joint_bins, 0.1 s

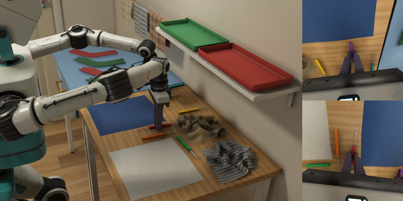R joints 108 16 -117 67 -65 78 -127, 564 -114 793, 0 0 -100, 15 99 0, 10. L joints 99 7 -106 50 -86 72 -134, 675 87 795, 30 2 -95, -5 100 0, 10. Torso joints 198. Base. Camera 96 -1138 1554, 34 80 -50, 92 -39 0

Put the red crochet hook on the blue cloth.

129 128 128 128 129 129 131 14 130 130 128 132 128 128 131 14 128 128 128 128
